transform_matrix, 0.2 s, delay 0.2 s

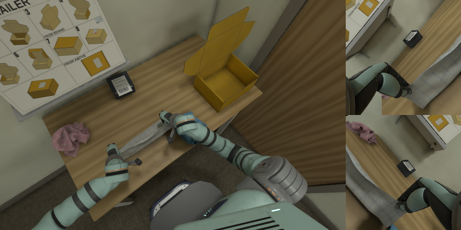R 469 -162 105, 11 1 -99, 99 7 11, 0, tips 11 30 105, 14 42 105, 2 41 106. L 472 91 105, 11 0 -99, -99 8 -11, 0, tips 11 -29 105, 14 -41 105, 4 -41 106. Base. Camera 196 24 897, 32 -28 -91, -60 -80 3
right matrix: -0.068 0.992 0.111 0.469 0.998 0.067 0.009 -0.162 0.001 0.111 -0.994 0.105; gripper: 0.000; thumb: 0.011 0.030 0.105; index: 0.014 0.042 0.105; middle: 0.002 0.041 0.106
left matrix: -0.079 -0.990 0.113 0.472 -0.997 0.079 -0.003 0.091 -0.006 -0.113 -0.994 0.105; gripper: 0.000; thumb: 0.011 -0.029 0.105; index: 0.014 -0.041 0.105; middle: 0.004 -0.041 0.106
base: 0.000 0.000 0.000

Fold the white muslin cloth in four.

right matrix: -0.067 0.985 0.160 0.450 0.998 0.066 0.013 -0.163 0.002 0.160 -0.987 0.085; thumb: 0.014 0.047 0.099; index: 0.016 0.031 0.101; middle: 0.003 0.037 0.104
left matrix: -0.079 -0.984 0.161 0.452 -0.997 0.079 -0.005 0.091 -0.007 -0.161 -0.987 0.086; thumb: 0.014 -0.047 0.099; index: 0.016 -0.030 0.100; middle: 0.004 -0.034 0.103
